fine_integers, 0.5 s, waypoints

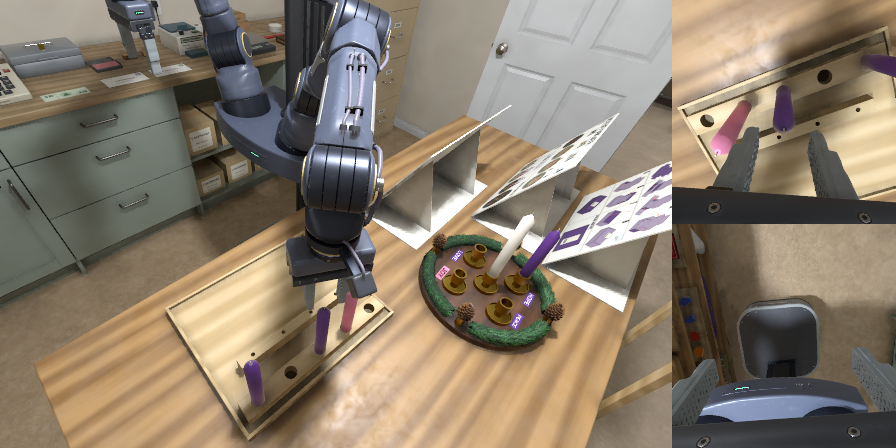R 373 -57 336, 0 0 -100, 0 -100 0, 110. L 441 621 200, 1 1 -100, 87 -49 0, 40. Base. Camera 667 812 643, -55 -46 -69, -70 71 9
37266,-5711,33625,31397,-4,-32,11000,44090,62143,20020,-27065,-15933,-134,3984,0,0,0

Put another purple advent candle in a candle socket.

37252,-5749,33628,31412,-3,-16,11000,44120,62136,13283,-27051,-16072,-1,3984,-7,4,-3
